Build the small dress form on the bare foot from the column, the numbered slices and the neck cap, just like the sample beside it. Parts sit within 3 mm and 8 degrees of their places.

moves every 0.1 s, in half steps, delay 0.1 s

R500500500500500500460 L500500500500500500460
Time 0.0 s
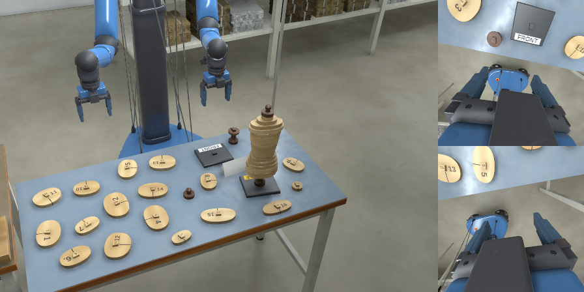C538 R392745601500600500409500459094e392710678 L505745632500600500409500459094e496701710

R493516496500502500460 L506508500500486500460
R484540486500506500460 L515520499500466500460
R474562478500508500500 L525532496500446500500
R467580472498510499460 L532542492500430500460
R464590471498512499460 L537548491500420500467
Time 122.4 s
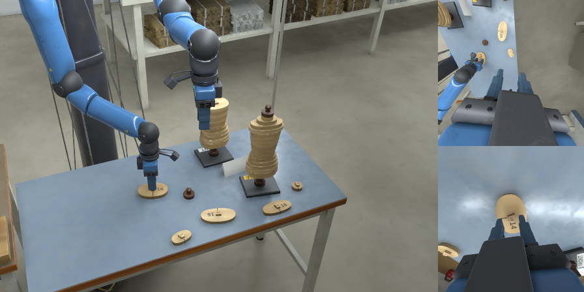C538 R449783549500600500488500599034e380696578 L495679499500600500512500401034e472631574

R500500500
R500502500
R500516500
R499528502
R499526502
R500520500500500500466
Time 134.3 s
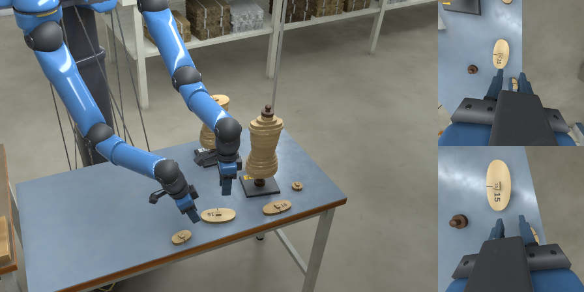C538 R490779504535593512531500405034e408730549 L513753511500600500514500401034e480695583

R537460416497488503500 L489598532
R536464445496490505500 L482584528500502500500
R527474471496494505500 L478570522
R514486490 L480546514500502500500
L487524506
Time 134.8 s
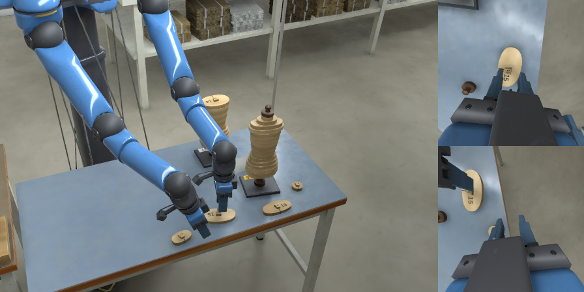C538 R498770484531594514540500408034e422706531 L510780519499600500512500401034e477709591

L495508502
hold
hold
hold
L500514500
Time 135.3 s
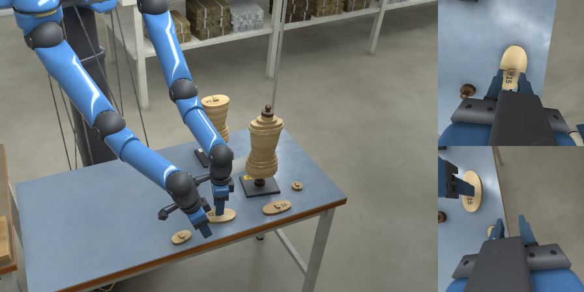C538 R498769484531594513540500408034e422705531 L509783520500600500512500401034e476710591

L498528499
R500500500 L498528499
L500520500501500498466
hold
L500502500
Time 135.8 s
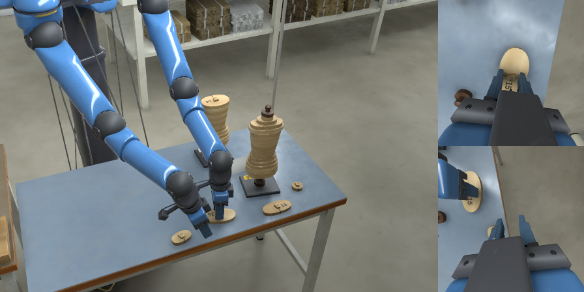C538 R498769484531594513540500408034e423705531 L509789520500600500512500401034e477707589

hold
L499502502
hold
L499500502
L500490500
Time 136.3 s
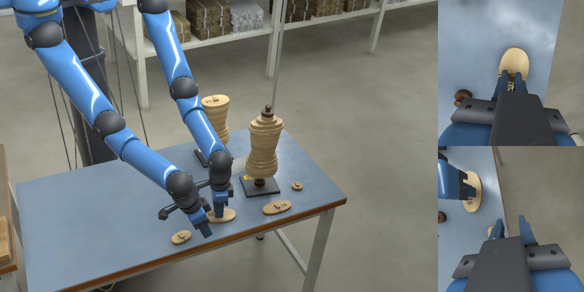C538 R498769484531594513540500408034e423705531 L509789520500600500512500401017e477707589

L501472498
L510444497500496500500
L518422498500492500500
L527402495500488500500
L534388493500484500500
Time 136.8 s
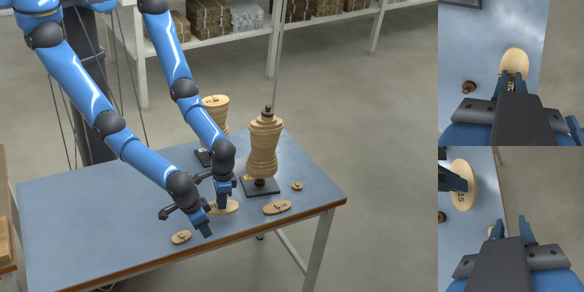C538 R498769484531594513540500408034e423705531 L512775519500600500516500401017e477710591

L539378492500484500500
L539376492500484500500
L539378492502482501500
L537386491502482501500
L534402493500486500500
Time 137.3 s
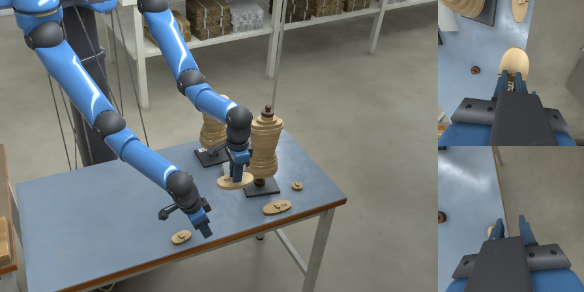C538 R498769484531594513540500408034e423705531 L522742517500600500532500405017e484698587

L527420495500488500500
L516448495500492500500
L509472499
hold
L500496500
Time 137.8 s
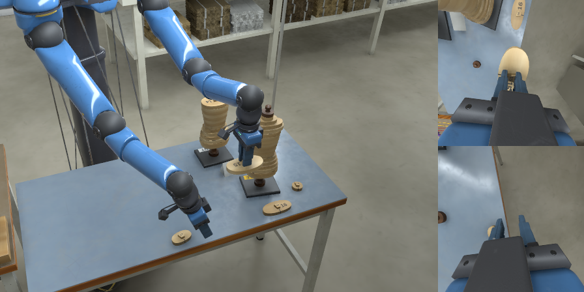C538 R498769484531594513540500408034e423705531 L528726516500600500539500408017e489685583

hold
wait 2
B502506500
B507518500
B511530500
B515541500
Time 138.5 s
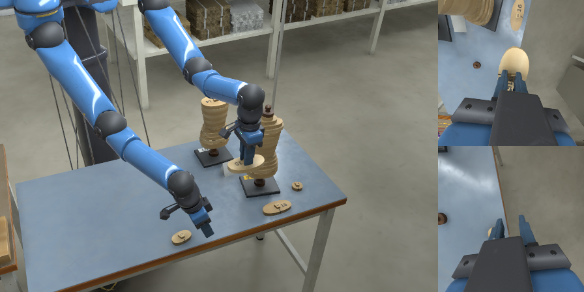C538 R501769485532594513540500408034e426705532 L530725516501600501539500408017e492685584

B518549500
B520555500
B521556500
B521556500
B519552500
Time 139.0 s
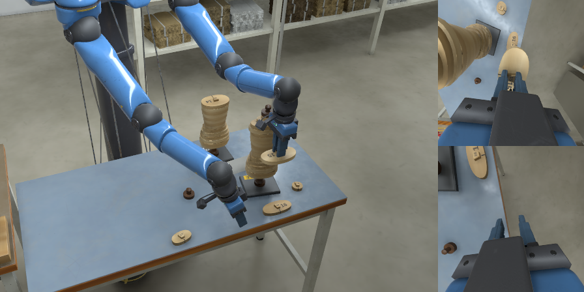C538 R529769497531594513540500408034e453705544 L558726529500600500539500408017e519685596

B517546500
B514538500
B510528500
B505515500
hold
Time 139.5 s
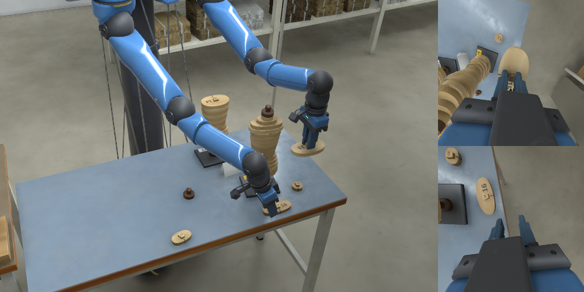C538 R553770507530594513540500408034e476705554 L582726539500600500539500408017e542685606

hold
hold
hold
hold
hold
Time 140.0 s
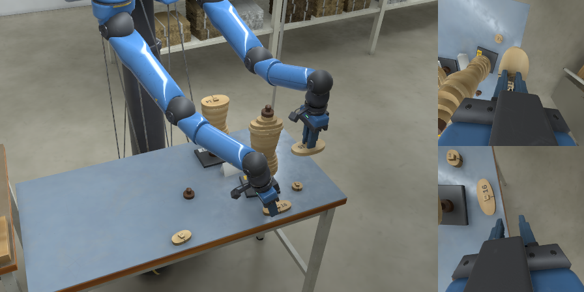C538 R552769507531594513540500408034e477705554 L581726539501600500539500408017e543685606

hold
hold
hold
hold
R512512525 L513494517
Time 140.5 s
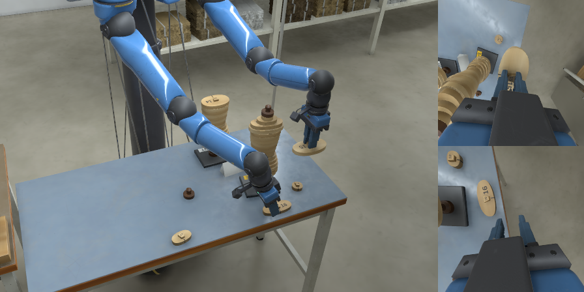C538 R553769507531594513540500408034e477705554 L582726539500600500539500408017e543685606

R524526548 L527488532
R530534565 L525490532
R533534570 L516492522
R532536568 L507494511
R528532560501500498500
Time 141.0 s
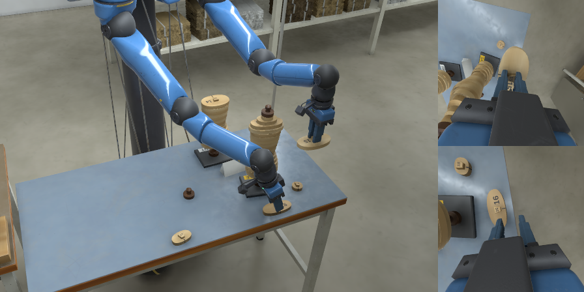C538 R559776520531594513540500408034e479711562 L587724545500600500539500408017e545688609

R519524543
R511512523
hold
hold
R500498500
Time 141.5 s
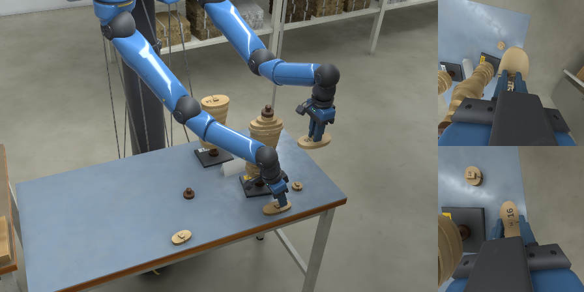C538 R564782530531594513540500408034e480713567 L587724545500600500539500408017e546688609

hold
hold
hold
R501498503
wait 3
R500514500
R498528499
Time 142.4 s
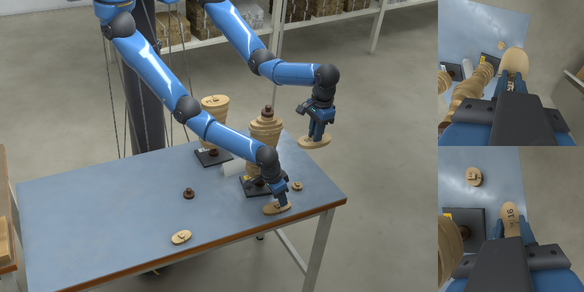C538 R564782530531594513540500408034e480713567 L587724545500600500539500408017e546688609

R498526499
R500518500500500500466
hold
hold
hold
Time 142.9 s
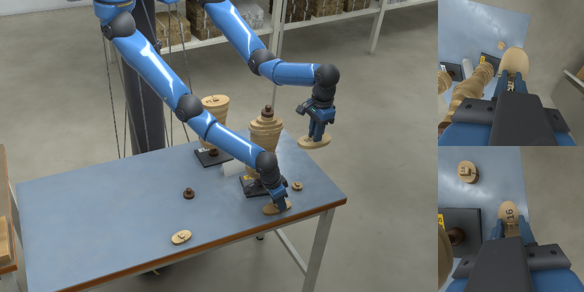C538 R564788530531594514540500408026e482710566 L587724545500600500539500408017e546688609

hold
R498500499
R498498499
R500488500
R498474499500502500500
R482462496500512500500
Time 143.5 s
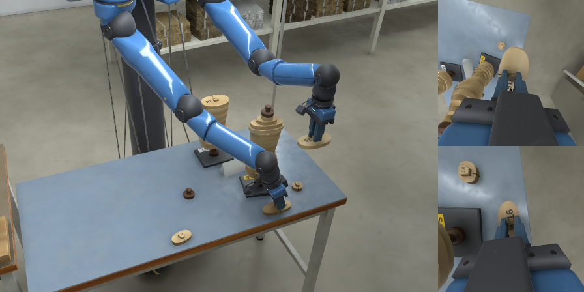C538 R564786530531594513540500408017e481711566 L587724545500600500539500408017e546688609

R465454492500522500500
R457448489500530500500
R446440490502538501500
R434434490502546501500
R426426494500554500500
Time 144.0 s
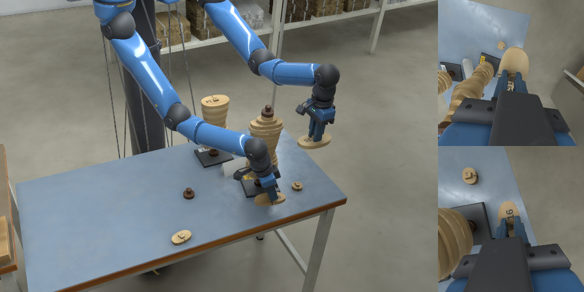C538 R554773528534594506518500402017e470724571 L587724545500600500539500408017e546688609

R417416501500562500500
R415416513502564501500
R423426522501560503500
R441442524501548503500
R464466517502530501500
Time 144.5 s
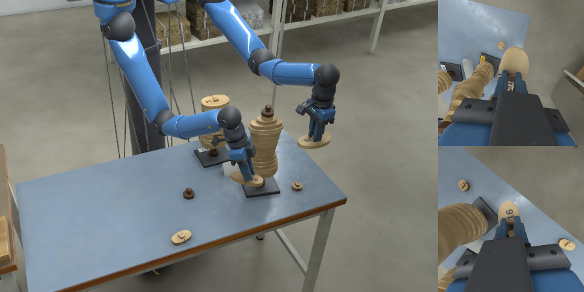C538 R533751529532594487462500407017e458735579 L587724545500600500539500408017e546688609

R484484509500516500500
R495494502
hold
hold
R499498502
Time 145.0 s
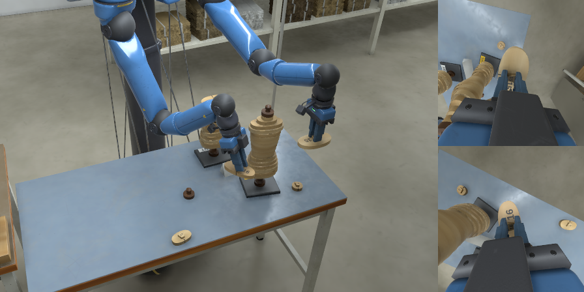C538 R528747532530594482449500414017e457736581 L587724545500600500539500408017e546688609

R499496502 L499496502
R500488500e501488498 L499488502e500490500
R500476500e501476498 L500476500e500476500
R499464502e500466500 L500464500e500464500
R499456502e503460499 L497454501e500460500
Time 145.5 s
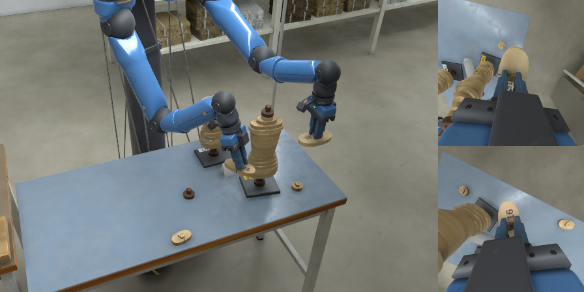C538 R528743532530594482449500414017e457734581 L587720545500600500539500408017e546686609

R499450502e506456496 L497448501e501456498
R497454501e503458497 L500454500e501458498
R500460500e501460498 L500460500e500460500
R500462500e500460500 L500460500e500462500
R500460500e501460498 L500458500e500460500
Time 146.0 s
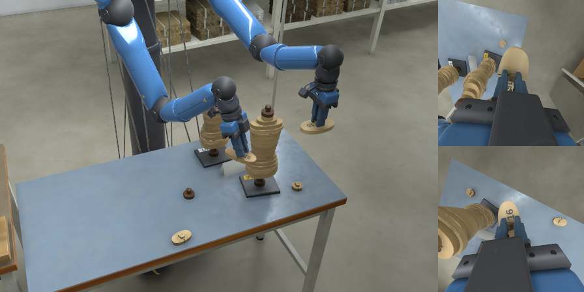C538 R528730532530594482449500414017e457722581 L587708545500600500539500408017e546674609

R499462502e500462500 L499462502e500462500
R499462502e500460500 L499462502e500462500
R498460499e500460500 L499460502e500462500
R498460499e500460500 L500460500e500462500
R500460500e501460498 L500460500e500462500
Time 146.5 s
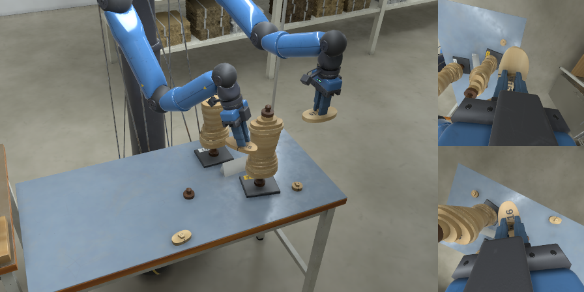C538 R528719532530594482449500414017e457711581 L587697545500600500539500408017e546663609

R499460502e502460501 L498460499e500460500
R499460502e500460500 L497460501e500462500
R499462502e500460500 L499462502e500462500
R500468500e497462501 L500466500e499464502
R500478500e497468503 L500476500e499470502
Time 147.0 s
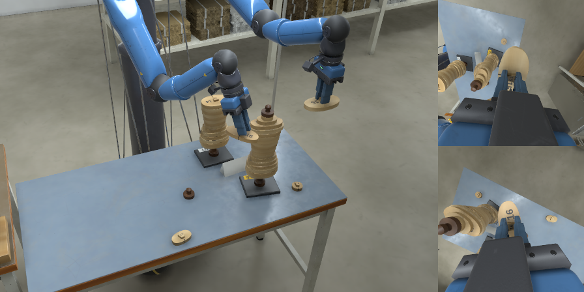C538 R528709532530594482449500414017e457700581 L587686545500600500539500408017e546652609

hold
R500496500
hold
R500496500 L500496500
hold
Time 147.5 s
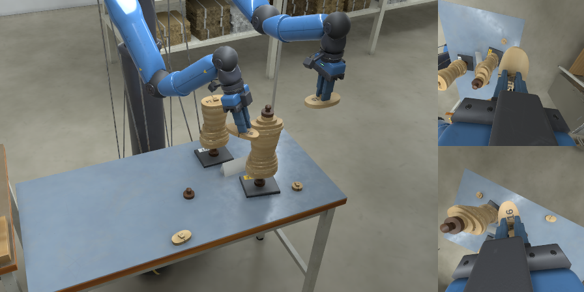C538 R528707532530594482449500414017e457696581 L587684545500600500539500408017e546649609

hold
B495501500
B486503500
B475504500
B465506500
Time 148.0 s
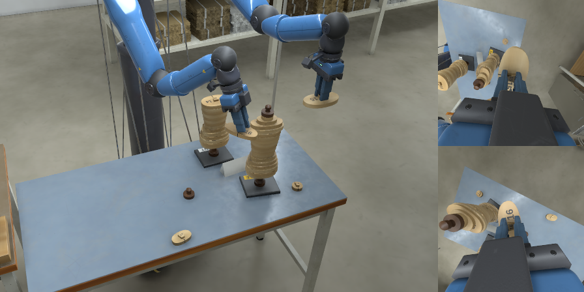C538 R526708534529594483449500414017e455696584 L585685547500600501539501408017e544649612

B456508501
B449509501
B443510500
B439510500
B437511500
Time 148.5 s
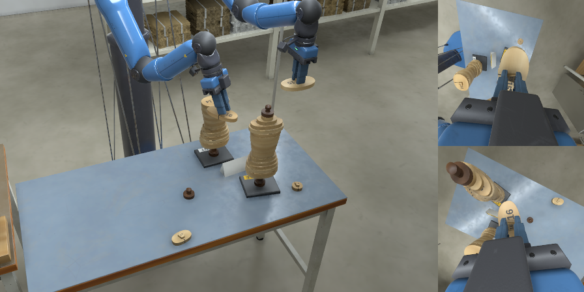C538 R510707559530594482449500414017e441696605 L569684572500600500539500408017e530649634

B437511500
B438511500
B441510501
B446509500
B453508500
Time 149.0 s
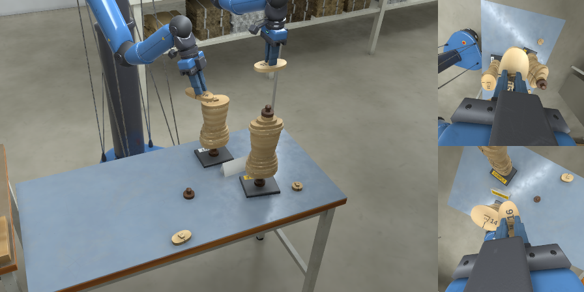C538 R491706588530594482449500414017e421696635 L550684602500600500539500408017e510649663

B461507500
B471505500
B481503500
B492501500
hold
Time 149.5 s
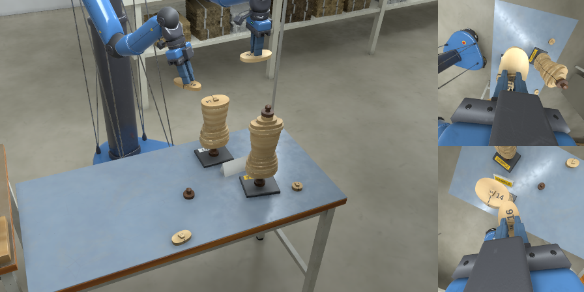C538 R481706603530594482449500414017e410696651 L540683616500600500539500408017e499649679

hold
hold
hold
R496496505500500500500
hold
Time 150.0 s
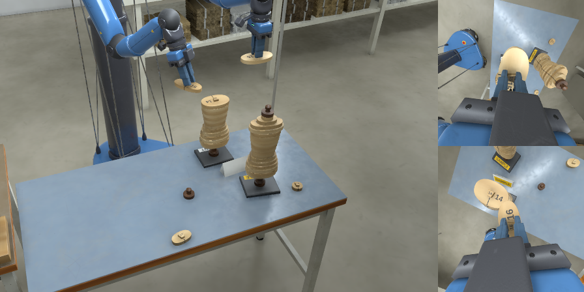C538 R481707602530594483449500414017e410696651 L541684615500600500539500408017e499649679

hold
hold
hold
R479508487500514500500 L476522490
R454516474500530500500 L446544484
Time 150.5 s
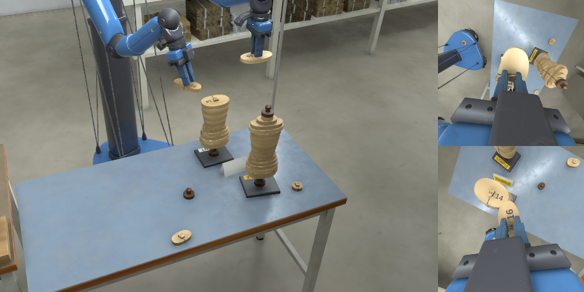C538 R481707601529594482448500415017e410696651 L540685615500600500539500408017e499649680

R434520465500540500500 L426560477
R423524459500546500500 L413568470
R421528454500550500500 L409576469
R423528454500552500500 L411578469
R429524461499546502500 L421570473
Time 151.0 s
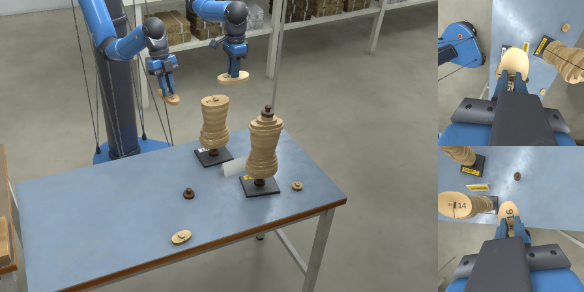C538 R461714590520594472417501444017e401700653 L518704607500600501539500408017e487660679

R441520467499538502500 L434558477
R461514478500526500500 L454538486
R478506490500514500500 L475518493
L492512497
R497500501 L500512500
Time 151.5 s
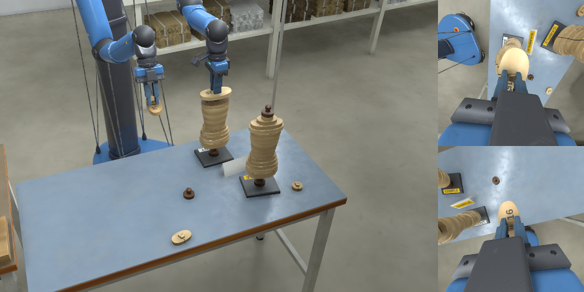C538 R450718584511594468405501468017e396702654 L505716603500600500539500408017e479664678

L500506500
hold
R500498500
L499498502
hold
hold
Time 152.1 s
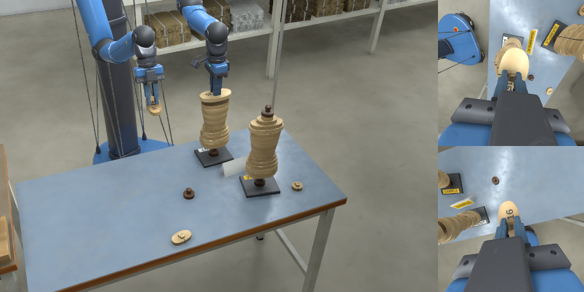C538 R450718584511594468405500467017e396702654 L505717603500600500539500408017e478664678

L502504501
L502508501
L500510500
L500510500
L499510502
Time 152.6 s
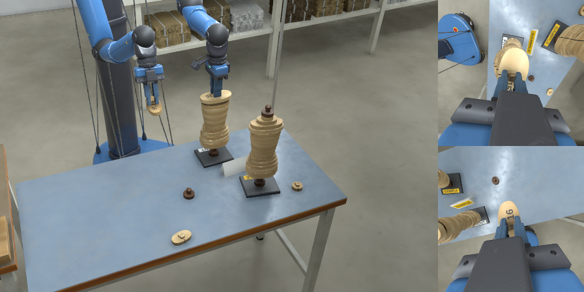C538 R450718584511594468405500467017e396702654 L505719603500600500539500408017e479664678

L499510502
L500508500
L500504500
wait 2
L500500500500500500510
L500498500500500500507
